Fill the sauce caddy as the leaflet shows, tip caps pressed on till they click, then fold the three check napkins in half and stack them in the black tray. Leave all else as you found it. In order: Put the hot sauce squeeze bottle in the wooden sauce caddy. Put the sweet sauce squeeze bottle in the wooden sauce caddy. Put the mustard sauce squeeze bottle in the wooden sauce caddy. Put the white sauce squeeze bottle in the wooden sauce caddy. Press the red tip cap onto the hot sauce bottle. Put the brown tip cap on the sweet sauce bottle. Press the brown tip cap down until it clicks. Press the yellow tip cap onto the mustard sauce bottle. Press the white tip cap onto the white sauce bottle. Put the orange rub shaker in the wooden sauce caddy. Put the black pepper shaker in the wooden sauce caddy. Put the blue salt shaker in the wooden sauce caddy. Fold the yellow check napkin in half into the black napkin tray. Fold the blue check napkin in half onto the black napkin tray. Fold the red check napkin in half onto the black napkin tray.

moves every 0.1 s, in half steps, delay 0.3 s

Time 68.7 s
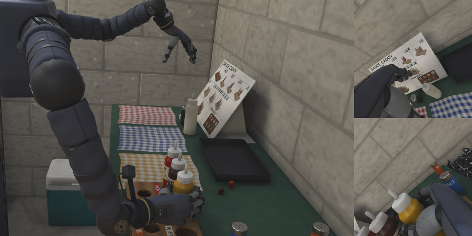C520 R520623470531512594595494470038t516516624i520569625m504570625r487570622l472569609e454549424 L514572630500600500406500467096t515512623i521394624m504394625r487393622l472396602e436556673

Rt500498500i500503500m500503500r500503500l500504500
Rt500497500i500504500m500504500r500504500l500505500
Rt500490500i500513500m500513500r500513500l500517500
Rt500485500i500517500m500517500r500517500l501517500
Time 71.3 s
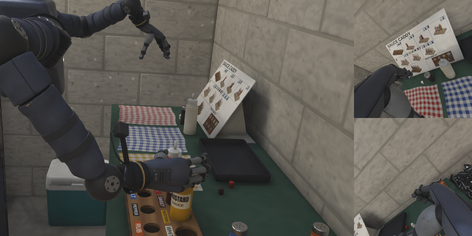C520 R516593459531512594595494470080t515499624i521594625m504594625r488595621l472595607e429531419 L487575650501600500412500452096t515512623i521394624m504394625r487393622l472396602e407556686

R513478577503494500500e500514497 L444504545502490501500
R515492588503494500500 L447504542500490500500
R515498594501494498500 L451504540500490500500
R514502598501492498500 L457502535500492500500
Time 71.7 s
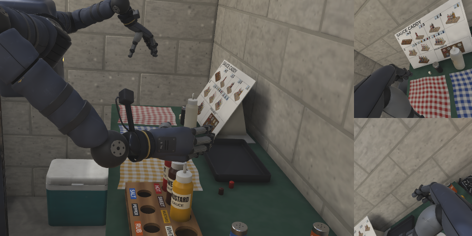C520 R517580467529512595596494471084t515497624i521596625m504596625r488597621l472596607e423525420 L475575660500600500417500445096t515512623i521394624m504394625r487393622l472396602e390553689

R516502599501492498500 L465502528500494500500
R516502599503494500500 L474502520499496502500
R514502598502494501500 L480502515499496502500
R516502596500494500500 L491500508500498500500
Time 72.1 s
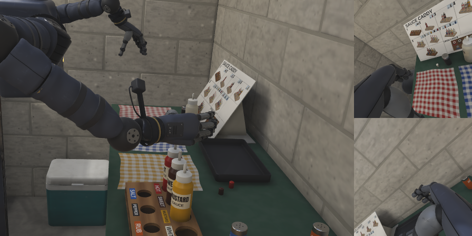C520 R520579487524510596597494476084t515497624i521596625m504596625r488597621l472596607e427532419 L464576669501600500421500439096t515512623i521394624m504394625r487393622l472396602e373548688

R516500596501494498500 L498500503
R514500598501494498500
R514502598500494500500
R514502598500494500500
